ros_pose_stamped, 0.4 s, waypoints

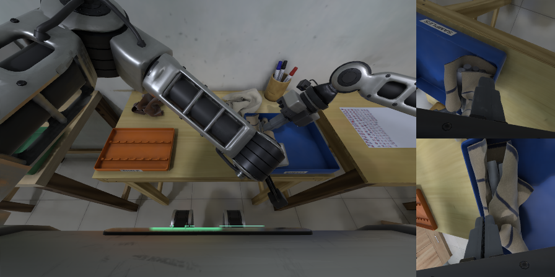R 392 -196 90, 0 55 -84, 0 -84 -55, 2. L 286 -149 70, 37 -35 -86, 0 93 -38, 0. Base. Head 0 56. Camera 111 0 444, 56 0 -83, 0 -100 0
right_pose: {position: {x: 0.3918, y: -0.1961, z: 0.0897}, orientation: {x: -0.958, y: 0.001, z: -0.001, w: 0.286}}
right_gripper: {position: 0.0015}
left_pose: {position: {x: 0.2864, y: -0.1492, z: 0.0704}, orientation: {x: -0.034, y: 0.963, z: -0.189, w: 0.187}}
left_gripper: {position: 0.0000}
base: {forward: 0.0000, left: 0.0000, turn_left: 0.000}
head: {pan: -0.001, tilt: 0.980}

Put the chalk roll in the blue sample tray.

right_pose: {position: {x: 0.3917, y: -0.1951, z: 0.0857}, orientation: {x: -0.957, y: 0.001, z: -0.001, w: 0.290}}
right_gripper: {position: 0.0031}
head: {pan: -0.003, tilt: 0.978}
